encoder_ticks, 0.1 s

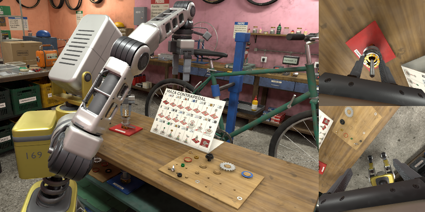R joints 150 -12 -132 38 -15 112 -138, 403 26 497, 0 0 -100, 0 -100 0, 110. L joints 67 89 -71 50 -88 87 47, 289 716 112, 0 0 -100, 100 -7 0, 39. Torso joints 406. Base. Camera 117 -815 661, 24 92 -31, 97 -24 3
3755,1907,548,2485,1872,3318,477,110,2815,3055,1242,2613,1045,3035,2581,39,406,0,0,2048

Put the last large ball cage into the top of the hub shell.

3755,1907,548,2485,1872,3318,477,110,2814,3055,1241,2612,1047,3034,2581,1,406,0,0,2048
